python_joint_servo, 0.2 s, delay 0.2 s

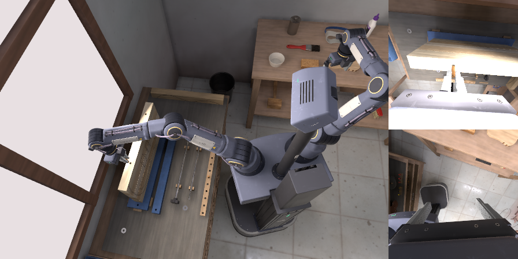R joints 9 -1 -4 98 -20 79 -10, 355 -370 400, 0 0 -100, 0 -100 0, 110. L joints 61 36 -44 37 21 105 -21, 150 726 365, -8 -20 -98, 92 -38 0, 8. Torso joints 594. Base. Camera -368 391 1517, 46 -1 -89, -20 -98 -9
right.servo_j([0.160, -0.021, -0.076, 1.711, -0.347, 1.380, -0.182])
right.gripper.move(0.110)
left.servo_j([1.066, 0.622, -0.766, 0.638, 0.372, 1.835, -0.369])
left.gripper.move(0.008)
torso.move(0.594)
base.move(0.000, 0.000, 0.000)

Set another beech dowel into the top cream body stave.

left.servo_j([1.028, 0.604, -0.771, 0.754, 0.351, 1.746, -0.384])
left.gripper.move(0.000)
